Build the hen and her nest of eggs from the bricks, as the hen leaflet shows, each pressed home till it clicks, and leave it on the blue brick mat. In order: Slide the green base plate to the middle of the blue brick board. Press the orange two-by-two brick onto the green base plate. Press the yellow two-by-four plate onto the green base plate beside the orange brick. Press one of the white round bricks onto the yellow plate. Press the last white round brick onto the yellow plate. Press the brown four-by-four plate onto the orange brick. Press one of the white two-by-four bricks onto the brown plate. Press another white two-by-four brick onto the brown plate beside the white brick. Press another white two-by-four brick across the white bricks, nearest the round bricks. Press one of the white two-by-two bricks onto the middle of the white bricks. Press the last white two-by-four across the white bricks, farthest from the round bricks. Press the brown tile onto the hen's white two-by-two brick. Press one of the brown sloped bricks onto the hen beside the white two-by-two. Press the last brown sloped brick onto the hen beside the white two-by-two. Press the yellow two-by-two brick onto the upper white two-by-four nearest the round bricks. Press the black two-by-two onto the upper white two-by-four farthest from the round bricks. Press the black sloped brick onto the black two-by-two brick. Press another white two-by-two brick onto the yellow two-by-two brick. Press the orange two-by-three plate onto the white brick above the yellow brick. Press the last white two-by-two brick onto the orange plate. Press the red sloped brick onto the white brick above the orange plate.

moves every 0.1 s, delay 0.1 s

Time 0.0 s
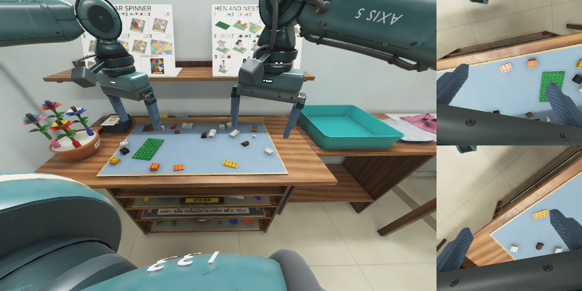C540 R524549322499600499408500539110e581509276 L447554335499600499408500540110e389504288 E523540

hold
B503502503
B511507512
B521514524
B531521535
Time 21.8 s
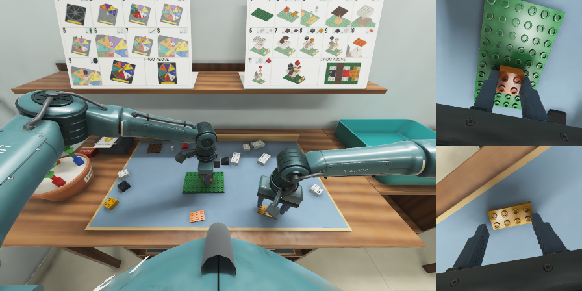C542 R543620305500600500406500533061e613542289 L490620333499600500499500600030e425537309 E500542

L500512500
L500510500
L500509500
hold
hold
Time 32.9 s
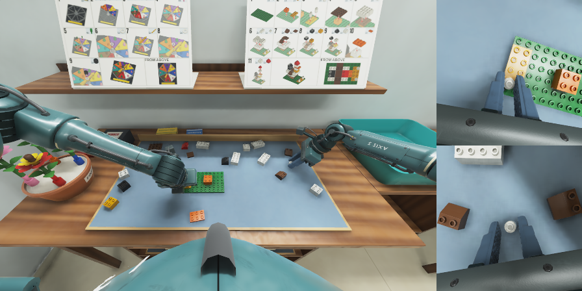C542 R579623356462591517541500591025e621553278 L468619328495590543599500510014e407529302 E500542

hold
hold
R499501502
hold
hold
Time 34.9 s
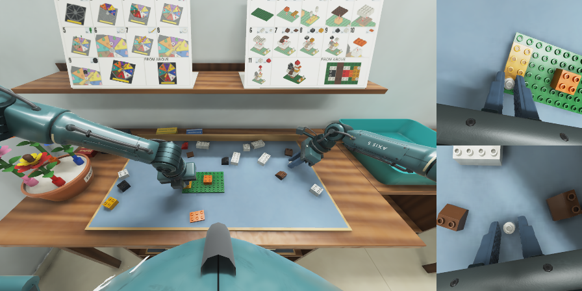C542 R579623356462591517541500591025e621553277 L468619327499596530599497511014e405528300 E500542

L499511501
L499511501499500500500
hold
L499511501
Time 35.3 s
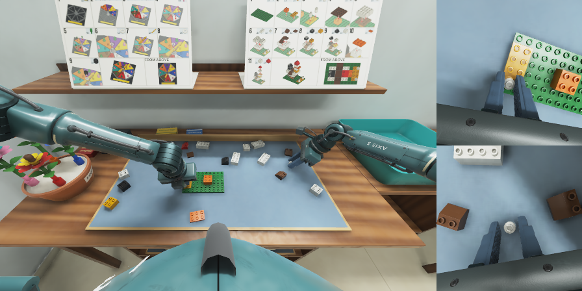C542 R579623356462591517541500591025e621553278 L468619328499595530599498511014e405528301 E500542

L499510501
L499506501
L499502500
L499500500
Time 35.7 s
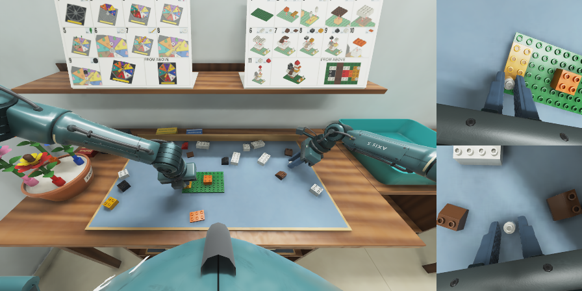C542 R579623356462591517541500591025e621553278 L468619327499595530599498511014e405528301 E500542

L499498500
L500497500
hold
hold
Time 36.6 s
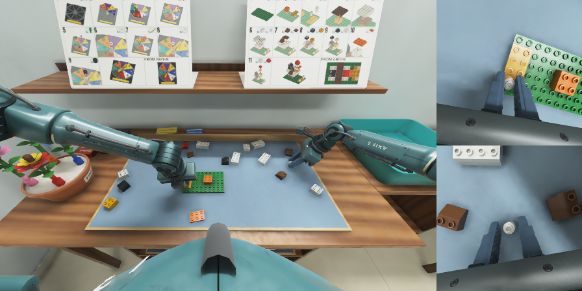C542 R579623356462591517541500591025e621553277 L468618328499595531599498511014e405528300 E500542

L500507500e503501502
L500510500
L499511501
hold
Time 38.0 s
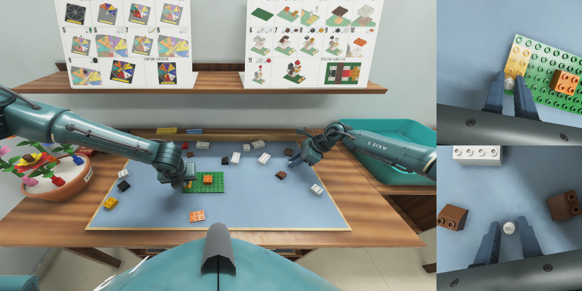C542 R579623356462591517541500591025e621553277 L468618328499595531599498511014e405527300 E500542

L499502500
L500504500
L500507501
L500509501
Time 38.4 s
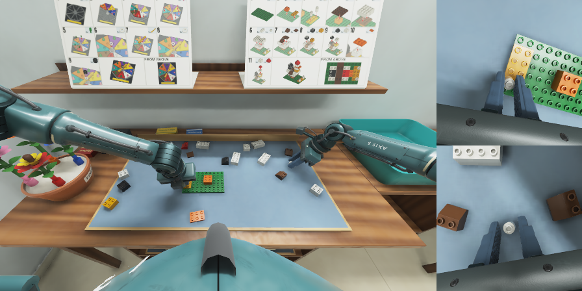C542 R579623356462591517541500591025e621553277 L468619328499595531599498511014e405527300 E500542

L500507500
hold
hold
hold
L499503500
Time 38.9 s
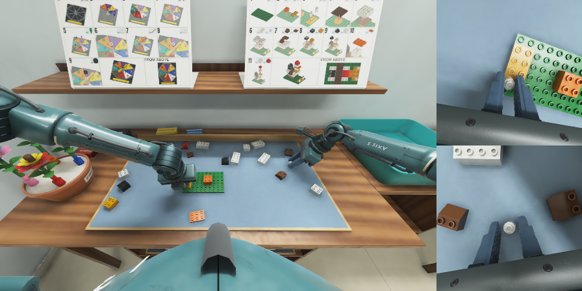C542 R579623356462591517541500591025e621553278 L468620328499595532599498511014e405528301 E500542

R500500501500500500474 L499500500500500500511
hold
L500499500
hold
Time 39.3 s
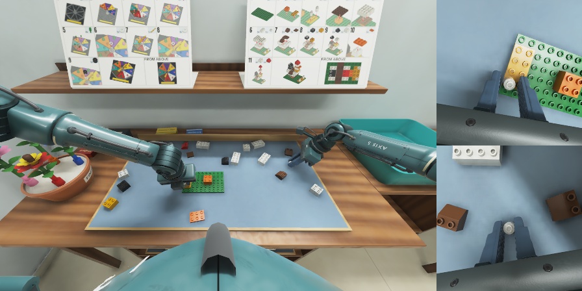C542 R579623356462591517541500591015e621553277 L468620328498595532599498511025e405528301 E500542

R499499500 L500498500
R497492499 L500490501
R492484498500501500500 L497482504500500500540
R477484497500503500500 L486482516501500500540
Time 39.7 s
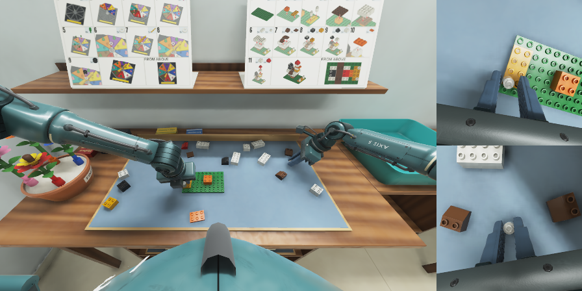C542 R578620356462591517542500591014e621552277 L467617328499595532599498511025e405527300 E500542

R460489495500505500500 L475487529502500500540
R451494493500506500500 L468496537502500501537e478507487
R450496493500507500500 L465503540502500501500
R450497493500507500500 L465506540502500501500
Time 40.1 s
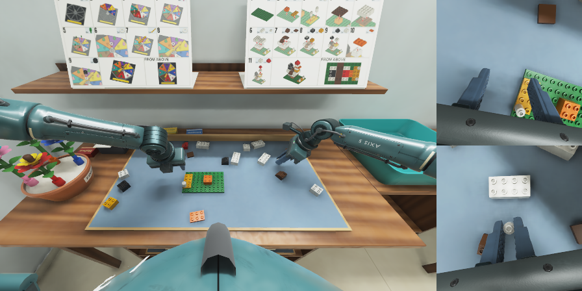C542 R560616353464591520549500587014e620550279 L456613341498594534599498511059e398526295 E500542

R451498493500507500500 L466505540503500501500
R451498493500507501500 L466505540503500501500
R450497493500507501500e479499522 L465505539502500501500
R451497494500507500500e475499524 L466505539503500501500
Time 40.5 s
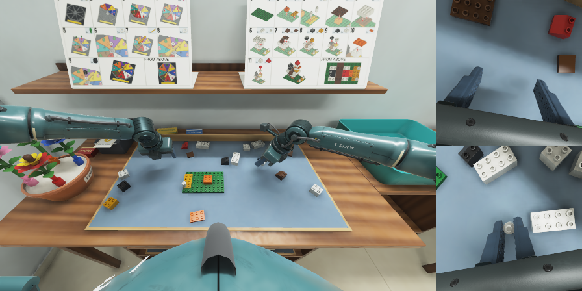C542 R538615350466591524558500582014e613551287 L441615359497593537599499511074e394530293 E500542

R451497493500507500500e472500524 L466505540503500501500
R451497493500506500500 L466505540503500501500
R450497493500507500500 L468504538
R450498493499507501500 L476506529502500501500
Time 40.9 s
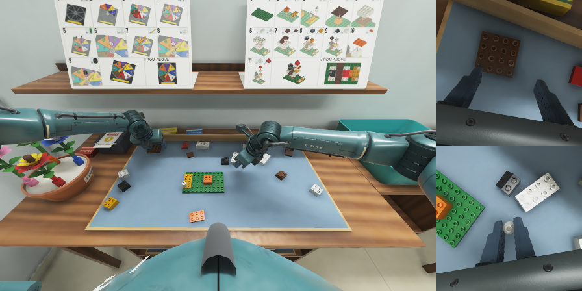C542 R516614347469591527565500576014e601551297 L426618377496591540599500511074e395534295 E500542

R451498493500507501500 L485507518
R451497493500507500500 L494505508
R451497493500507500500e456500516 L498502502501500500500
R450497493500507500500e452498514
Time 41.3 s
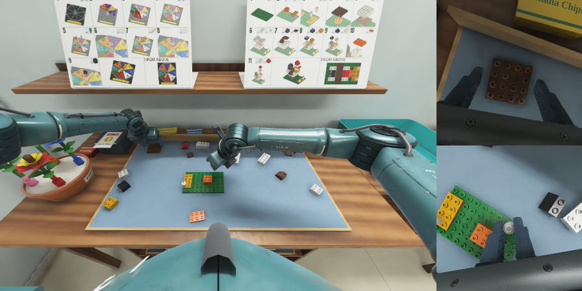C542 R494613344472591530573501568014e584553306 L420620384495591541599500511074e398539297 E500542

R451497493500506500500
R452500493500506500500
R455504494500506500500
R471510496500504500500
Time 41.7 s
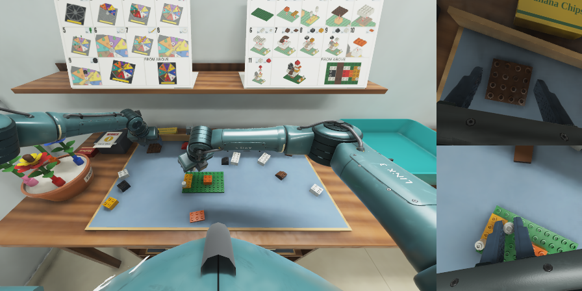C542 R475612341475591532579500562014e562553310 L420620384495591542599500511074e398539297 E500542

R488516498
R498513500
R500506500
hold
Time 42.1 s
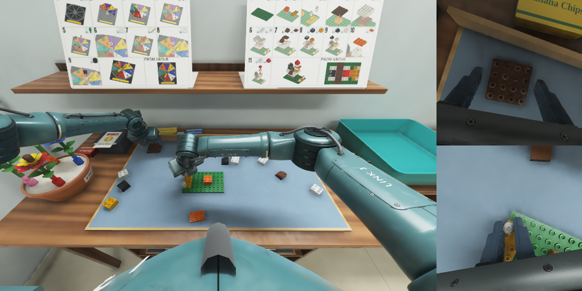C542 R467617340476591533581500559014e553556310 L420620384495591542599500511074e398539297 E500542

hold
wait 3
R501500499
hold
hold
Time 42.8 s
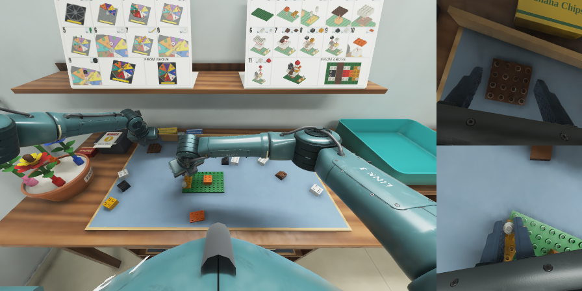C542 R467617339476591533581501559014e554556310 L420620384495591542599500511074e398539297 E500542

hold
R499501500 L502504500
R499502501 L503509500
R499503501 L503512501
R500505500 L501511501e505504504
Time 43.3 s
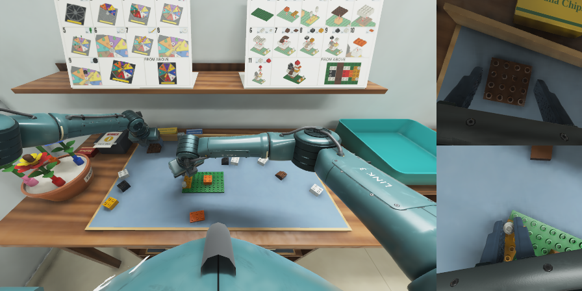C542 R467618340476591533581500559014e554557310 L420622384495591542599500511074e398540297 E500542

R500507500 L501506500
R500508500 L500501500
R500507500
hold
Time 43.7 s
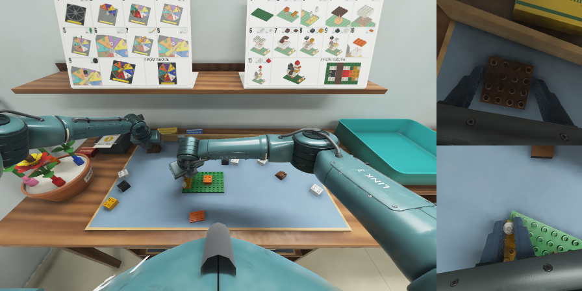C542 R467620340476591533581501559014e553558310 L421625384495591542599500511074e399541298 E500542

hold
R500502500500500500500 L499501500500501500500
R500500500500500500511 L499501500500501500460
L499501501500500500460
L500500501500500500460
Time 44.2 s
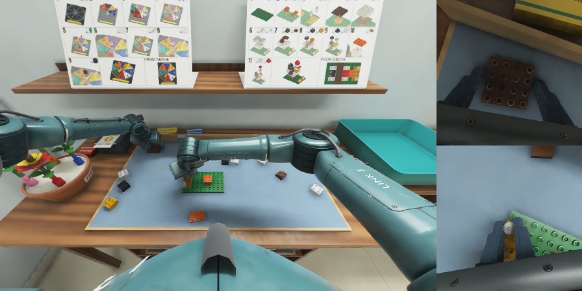C542 R467620340476591533581501559014e553558310 L421625384496591542599500510074e399541298 E500542

L500500500500500500460
R500498500 L501499499500500500490
R501489500 L505493496500500500490
R505480502500500500540 L511488492500501500490
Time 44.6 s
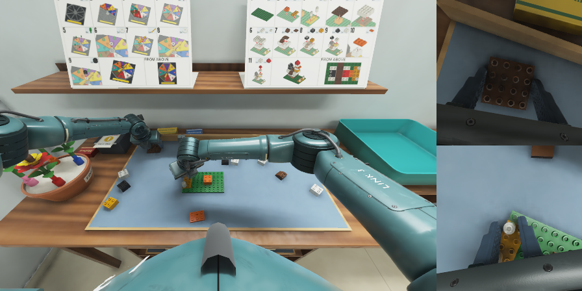C542 R467620340476591533581501559025e553558309 L421625384496591542599500510063e399541298 E500542

R522481506499499500540 L525488482
R539487510498497499540 L537491474500501500500
R549495513498496498536 L542492470499502500500e501486500
R551500514498495498500 L542493470e505485502
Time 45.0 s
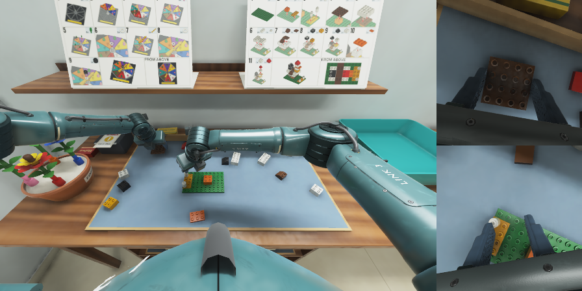C542 R474613342475592532580501560043e563554310 L429620378496590542600500509063e398536297 E500542

R552503515498495498500 L542493470499502500500
R552503515497495498500 L543493470500502500500
R552503514497496497500 L543492470500502499500
R552503514498496497500 L543492469
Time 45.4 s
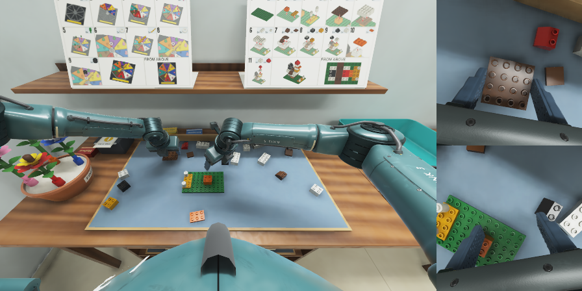C542 R499613349476593526575501566074e582552307 L450617363497591542600500506063e400531298 E500542

R552503514498496498500 L543493469499502500500
R552503514498496498500 L543493470e522493511
R552503514498495497500e525494487 L542493470500502500500e525493512
R553503514498495497500 L542493470e525494511
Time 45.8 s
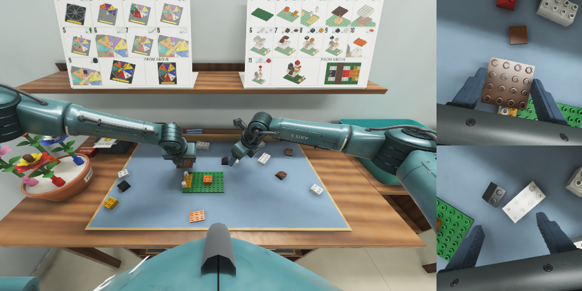C542 R522614355477595522571500571074e596551301 L469613349499591542600500503063e407528302 E500542

R552503514498496498500 L542494470499502499500e529497511
R550504513498496498500 L540498472
R538505510498496498500 L526508482500501500500
R523506507 L511516492
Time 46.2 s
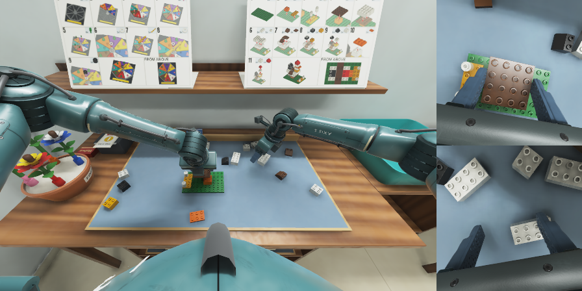C542 R545615361479596518566500576074e604550295 L487610336500591542600500501063e420527307 E500542

R510504504500499499500 L502514498
L501507499
R501500500 L500502500
hold
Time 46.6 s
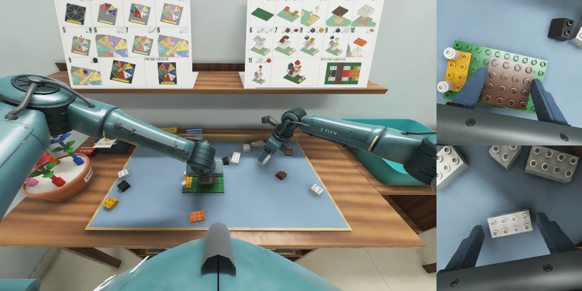C542 R551617363480597516564500577074e606550294 L490616334500591542600500500063e424530308 E500542

hold
hold
L500501501
L500502501
L500504501
